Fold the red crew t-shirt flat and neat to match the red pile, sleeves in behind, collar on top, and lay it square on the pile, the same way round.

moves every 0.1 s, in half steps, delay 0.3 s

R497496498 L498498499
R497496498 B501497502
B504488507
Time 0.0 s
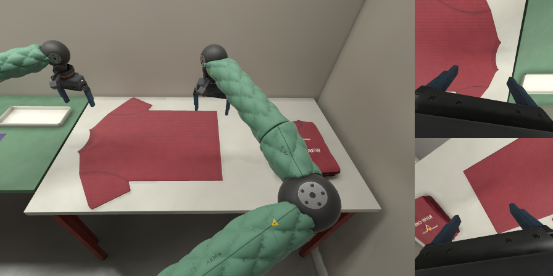C546 R509636417500600500402500520110e555600300 L369643434500600500402500520110e258605375

B509476514
B513465521
B517455527
B520448532
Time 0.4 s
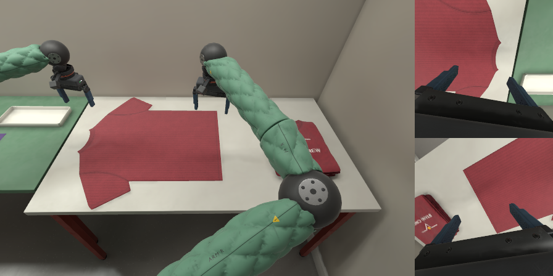C546 R509635420500600500402500518110e559600305 L369643434500600500402500518110e260605373

B521445534
B522443535
B522443534
L498496496 B520448530
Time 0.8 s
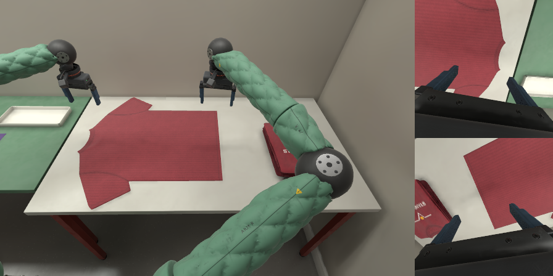C546 R515636435500600500400500509110e574600324 L375643437500600500400500509110e271605366

B517454527
B513464522
B509476515
B505488507
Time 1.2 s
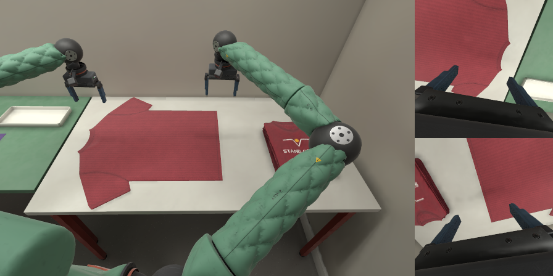C546 R520636451500600500400500500110e588600345 L379643440500600500400500500110e282605359

hold
hold
hold
hold
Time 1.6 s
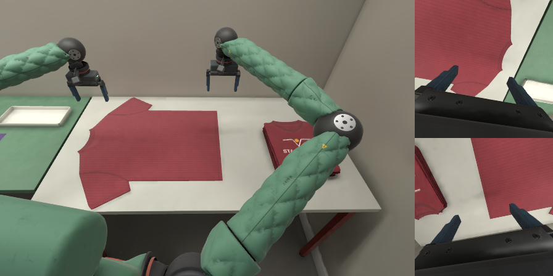C546 R520636455500600500400500497110e592599352 L380643441500600500400500497110e285605357

hold
hold
hold
hold
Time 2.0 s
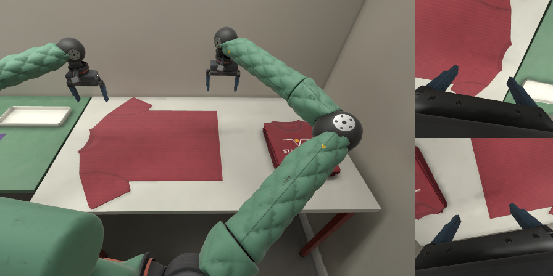C546 R520636455500600500400500497110e592600352 L380643441500600500400500497110e285605358

R498498496
hold
Re492498514 L500500497e506500512
Le506496512
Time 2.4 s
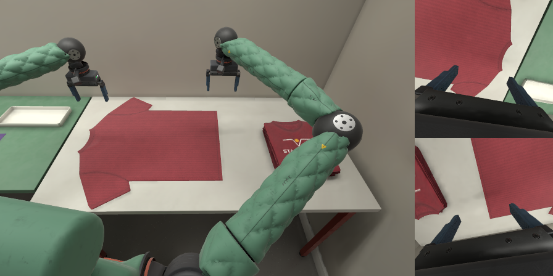C546 R520636455500600500400500497110e592600352 L380643441500600500400500497110e285605358

Re494490515 Le504494511
Re494490515 Le504494511
R498496499e494486515 Le504490511
Re494484515 Le504488511
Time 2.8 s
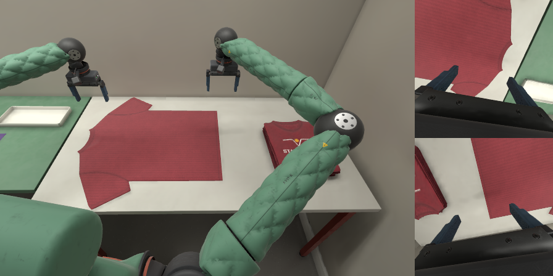C546 R520636455500600500400500497110e593598352 L380643440500600500400500497110e285603358

Re495484514 Le503486512
Re496480515 L498498499e503484512
Re496478515 Le503482512
Re496478515 Le505482514
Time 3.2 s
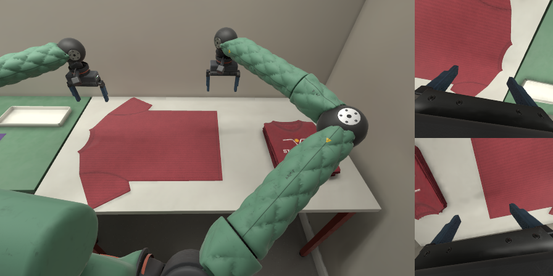C546 R520636455500600500400500497110e593594352 L380643441500600500400500497110e284599358

Re496478515 Le505482514
Re495476516 Le505480514
Re495476516 Le505480514
Re494476515 Le505480514
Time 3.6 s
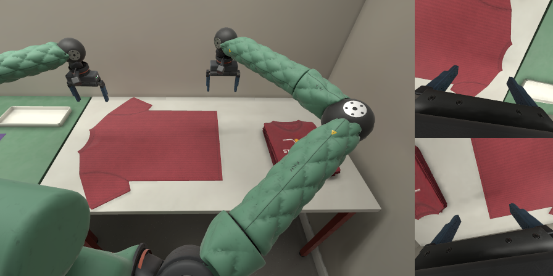C546 R520636455500600500400500497110e595589352 L380643441500600500400500497110e283594359

Re494476515 Le505480514
Re492476517 Le505480514
Re492476517 Le505480514
Re492476517 Le506480515
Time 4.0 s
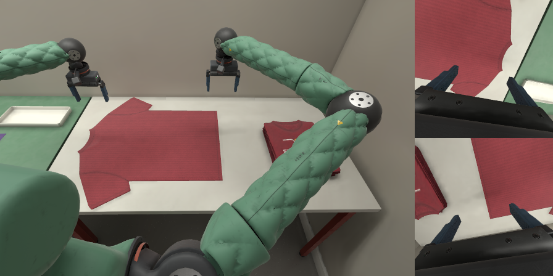C546 R520636455500600500400500497110e596583353 L380643441500600500400500497110e282589359

Re492476517 Le508482513
Re492478517 Le508482513
Re492478517 Le508482513
Re491478518 L498496496e508482513
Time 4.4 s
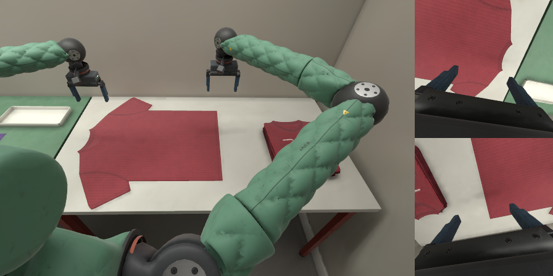C546 R520636455500600500400500497110e596577353 L380643441500600500400500497110e282583360

Re491480518 Le508484513
Re490484517 Le508488513
Re490488517 Le510492513
Re488492516 Le510496513
